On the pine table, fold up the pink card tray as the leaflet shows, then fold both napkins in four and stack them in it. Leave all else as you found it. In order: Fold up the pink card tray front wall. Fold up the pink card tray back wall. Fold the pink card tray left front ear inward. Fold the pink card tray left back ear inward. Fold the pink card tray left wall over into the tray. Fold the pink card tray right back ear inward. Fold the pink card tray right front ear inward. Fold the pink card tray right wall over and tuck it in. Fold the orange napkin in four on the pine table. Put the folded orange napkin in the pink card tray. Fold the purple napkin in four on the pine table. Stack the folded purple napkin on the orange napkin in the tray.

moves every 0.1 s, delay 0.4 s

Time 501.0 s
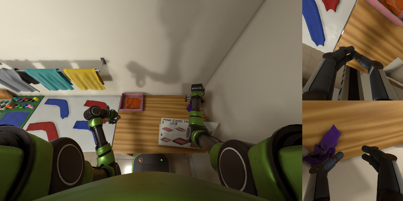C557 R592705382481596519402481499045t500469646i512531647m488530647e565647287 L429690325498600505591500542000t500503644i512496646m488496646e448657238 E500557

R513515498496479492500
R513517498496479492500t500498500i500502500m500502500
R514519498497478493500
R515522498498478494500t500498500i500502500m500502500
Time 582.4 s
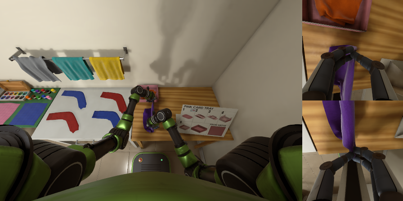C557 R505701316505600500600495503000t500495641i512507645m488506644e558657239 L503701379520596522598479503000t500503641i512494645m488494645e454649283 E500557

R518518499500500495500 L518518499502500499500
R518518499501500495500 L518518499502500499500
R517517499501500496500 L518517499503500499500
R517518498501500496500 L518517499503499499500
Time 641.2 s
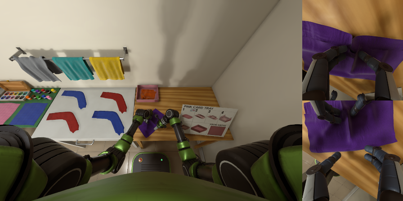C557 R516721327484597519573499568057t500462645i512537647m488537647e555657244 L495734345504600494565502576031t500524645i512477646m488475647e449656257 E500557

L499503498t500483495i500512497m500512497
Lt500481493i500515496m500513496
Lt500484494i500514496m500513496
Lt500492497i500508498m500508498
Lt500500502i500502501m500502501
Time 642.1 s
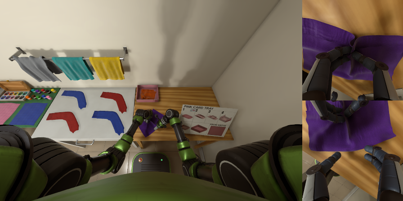C557 R516721326484597519573499568057t500462645i512537647m488537647e555657244 L495735344504600494565502576000t500507639i512489642m488490643e449656257 E500557

Lt500493498i500506499m500507498
Lt500490496i500508498m500509497
Lt500488495i500510497m500510496
Lt500487494i500510496m500510496
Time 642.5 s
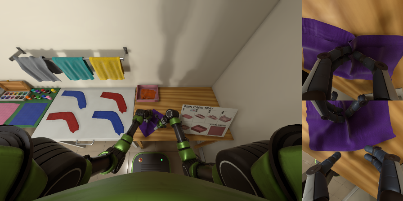C557 R516721326484597519573499568057t500462645i512537647m488537647e555657244 L495734344504600494565502576002t500509642i512490644m488490644e449656257 E500557

Li500511496
Lm500511496
hold
hold
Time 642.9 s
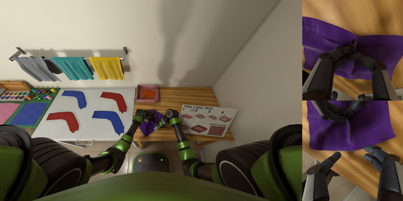C557 R516721327484597519573499568057t500462645i512537647m488537647e555657244 L495734344504600494565502576000t500507642i512492644m488492644e449656257 E500557

Lt500488494i500510496m500511495
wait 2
L500499499
L500496499499500499500
L500493499
L500491499498500498500
L500489499498500497500
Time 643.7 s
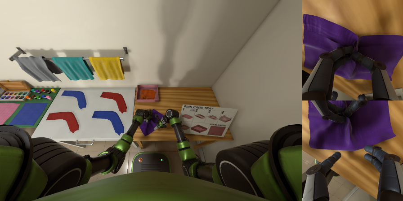C557 R516721327484597519573499568057t500462645i512537647m488537647e555657244 L495734344504600494565502576000t500506641i512493644m488493644e449656257 E500557

L500488500498500497500
L499487500498500497500
L499487500498500497500
L500486499498500497500
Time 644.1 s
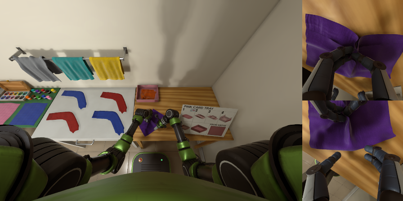C557 R516721326484597519573499568057t500462645i512537647m488537647e555657244 L495732344506599492565502576000t500506641i512493644m488493644e449657257 E500557

L500487499497500497500
L500488499
L500488500498500497500
L500490500498500498500
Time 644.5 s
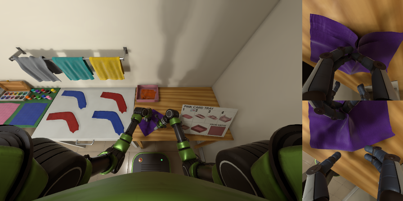C557 R516721326484597519573499568057t500462645i512537647m488537647e555657244 L495729344509599490565502576000t500506641i512493644m488493644e448657257 E500557

L500491499498500498500
L500494499
hold
hold
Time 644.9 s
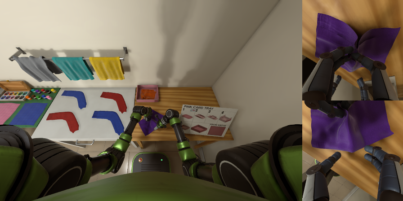C557 R516721326484597519573499568057t500462645i512537647m488537647e555657244 L495725344512598487565502576000t500506641i512493644m488493644e448656257 E500557

hold
R499501500500500499500
R498502501499500498500
R497503502498499498500
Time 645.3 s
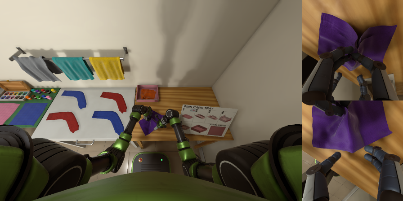C557 R516721326484597519573499568057t500462645i512537647m488537647e555657244 L495723344513598486565502576000t500506641i512493644m488493644e448656257 E500557

R497504503497498498500
R496505504497497497500
R496506504497497497500
R496508503497497496500
R496508503497497496500
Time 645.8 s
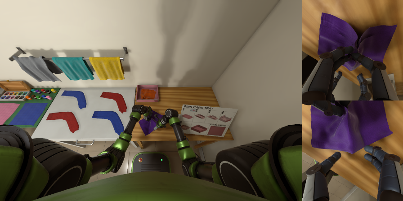C557 R515723327486598517573499569057t500462645i512537647m488537647e555657246 L495723344513598486565502576000t500506641i512493644m488493644e448656257 E500557

R496509502496497496500
R496509502496497497500
R497510502497498497500
R498511502498499497500
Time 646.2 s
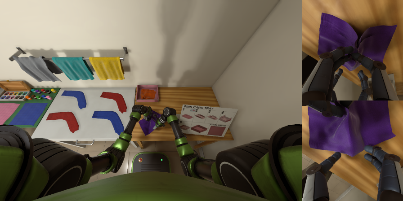C557 R514725328489599513570498571057t500462645i512537647m488537647e553657251 L495723344513598486565502576000t500506641i512493644m488493644e448656257 E500557

R498511502498499498500
R498511501498499498500
R498511500
R498511500499499498500
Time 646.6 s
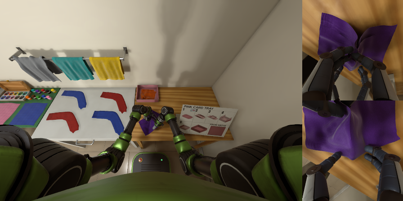C557 R513728329492599509568499573057t500462645i512537647m488537647e552657254 L495723344513598486565502576000t500506641i512493644m488493644e448656257 E500557

R499510500
R499508500499500499500
R500505500499500499500
hold
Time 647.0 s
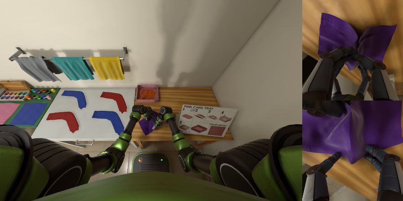C557 R513732330494600507568499574057t500462645i512537647m488537647e551656257 L495723344513598486565502576000t500506641i512493644m488493644e448656257 E500557

R500502499
hold
hold
R500500499500500501500 L500499500500500499500
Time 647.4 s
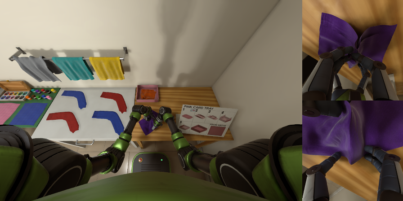C557 R513734330496600506567499574057t500463645i512537647m488536646e551656259 L495723344513598486565502576000t500506641i512493644m488493644e448656257 E500557

R500497499t500502500i500497500m500497500 L500499499499500499500
R500495499501500502500t500507499i500495499m500495499 L499499499499500498500
R500493498t500514497i500489498m500489498
R500492498501500502500t500522495i500483497m500483497 L499500499499500498500
R500492498t500520495i500483497m500483497 L500500499498500498500
R500494498500500502500t500515496i500486497m500486498
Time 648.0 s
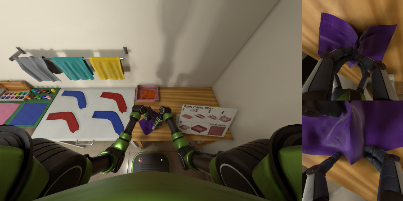C557 R513734330495600506567499574056t500463645i512536647m488536646e551656259 L495723344514598486565502576000t500506641i512493644m488493644e448656257 E500557

Rt500506500i500493500m500493500 L500499500498500498500
R500499499501500501500t500500502i500498501m500498501
Rt500496504i500501502m500501502
hold
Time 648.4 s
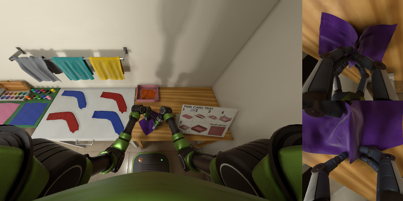C557 R513731330493600506567500574017t500485641i512519644m488519644e551656258 L495723344516597484565502576000t500506641i512493644m488493644e448656258 E500557

Rt500497502i500501501m500501501
Rt500496501i500503501m500503501
Rt500492501i500507501m500507501
Rt500489501i500509501m500509501
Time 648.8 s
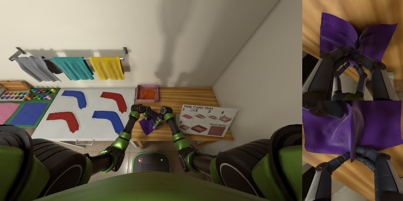C557 R513731329492599507567500574011t500487642i512515644m488515644e552656257 L495723344517597483565502576000t500506641i512493644m488493644e448656258 E500557

Rt500491501i500508501m500508501
hold
Rt500499500i500501500m500501500
Rt500505499i500496499m500496499
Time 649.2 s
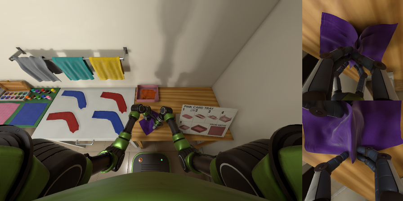C557 R513731329492599507567500574026t500478644i512521646m488521646e552657257 L495723344517597483565502576000t500506641i512493644m488493644e448656259 E500557

Rt500511497i500491498m500491498
Rt500516495i500487497m500487497
Rt500516494i500487496m500486496
Rt500513496i500489497m500489497
Rt500507499
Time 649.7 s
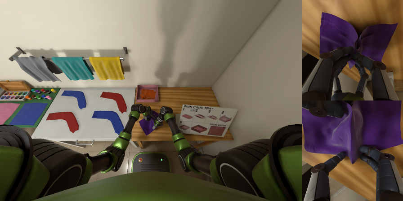C557 R513731329492599507567500574027t500478644i512522646m488522646e552656257 L495723344517597483565502576000t500506641i512493644m488493644e448656259 E500557

Rt500502501i500496500m500497500
Rt500501501m500497500
Rt500501501i500497501
Rt500503500i500496500m500496500
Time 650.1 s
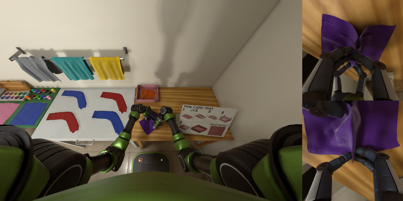C557 R513731329492599507567500574000t500494639i512509642m488509642e552656257 L495723344517597483565502576000t500506641i512493644m488493644e448656259 E500557

Rt500507497i500493498m500493498
Rt500509496i500491496m500491497
Rt500510495i500490496m500490496
Rt500510495
Rt500511495i500490496
Rm500490496
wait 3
R500496499i500489496 L500497499
R499493499500500501500 L499495499
R499490499 L499493499
R499488500501499501500 L499491500
R500487500501499501500t500512494m500489495 L499490500
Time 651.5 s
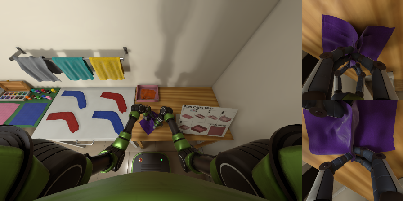C557 R513731329492599507567500574000t500494641i512507644m488507644e552656257 L495723344517597483565502576000t500506641i512493644m488493644e448656259 E500557

R500487500502499501500 L499489501
R500486500m500489496 L499489501500501500500
R499485500501500502500 L499488501
R499484500501499502500i500489495 L500488501
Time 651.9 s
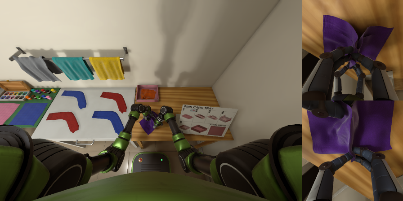C557 R512728329491599508567500574000t500494641i512507645m488507644e552657256 L495721344517597483565502576000t500506641i512493644m488493644e448656258 E500557

R499484500501499502500m500489495 L500487502
R500483500502500502500 L500486502501501500500
R500482500502502502500 L500485502501502501500
R500481501502503502500 L500484503501504501500
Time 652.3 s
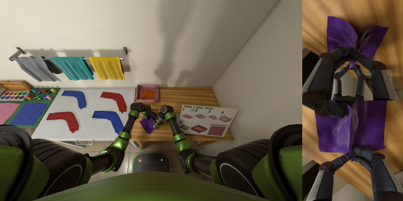C557 R512724330490599509567500575000t500494641i512507645m488506644e552657255 L495718344517597482566502576000t500506641i512493644m488493644e448656259 E500557

R499480501502504502500 L500484503501505501500
R499479502503504502500 L501483505501505500500
R498479503503505502500 L501482505501505500500
R499478503503505503500 L502481506501505500500
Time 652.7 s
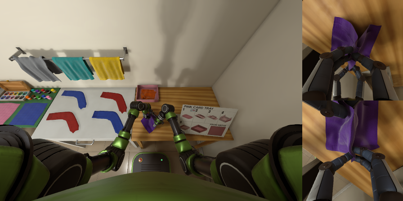C557 R512719330488599510567500575000t500494641i512507645m488506644e553657254 L495714345517597483566502575000t500506641i512493644m488493644e448656259 E500557

R499478504503506503500 L502481507501505501500
R499478504503505503500 L502481508502505501500
R498478505503505503500 L502481508502506501500
R498479505503505503500 L502481509502506501500
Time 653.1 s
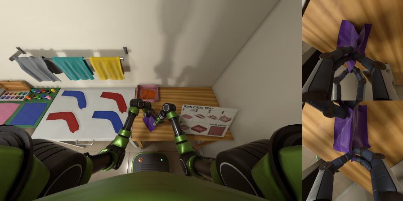C557 R512712331486598514570500571000t500494641i512507645m488506644e553657252 L495708347515597483570501571000t500506641i512493644m488493644e449656261 E500557

R499480506503506503500 L503482509501506501500
R499482506503506503500 L503483510501506501500
R499483507503506503500 L503484511501506500500
R499485507503507502500 L503485511502507501500
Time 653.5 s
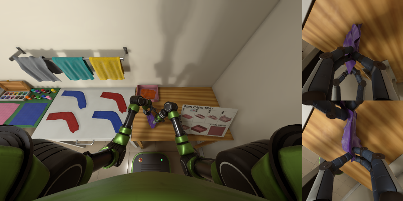C557 R511706333484597518574500567000t500494641i512507645m488506645e553657251 L495703349514598484574501567000t500506641i512493644m488493644e450655264 E500557

R499485508504508502500 L503486513502508501500
R499487509504509502500 L504487513502509501500
R499487510504510502500 L505488515502509501500
R499488511504510502500 L506488515502509501500
